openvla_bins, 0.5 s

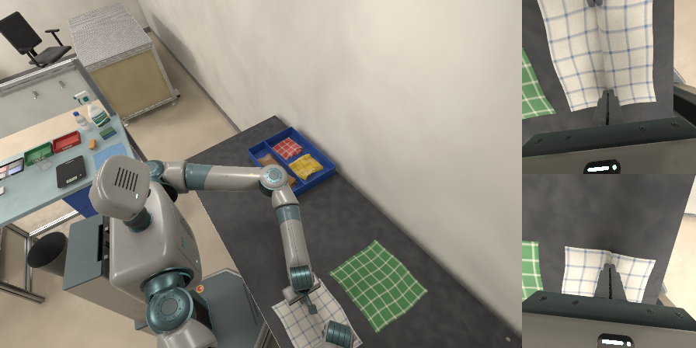R 243 606 928, 13 63 77, -88 44 -20, 2. L 160 486 1041, 14 63 77, -88 43 -20, 2. Base. Camera 1150, -13 -63 -77

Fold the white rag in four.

124 103 100 128 129 130 0 122 103 100 128 128 128 0 128 128 128
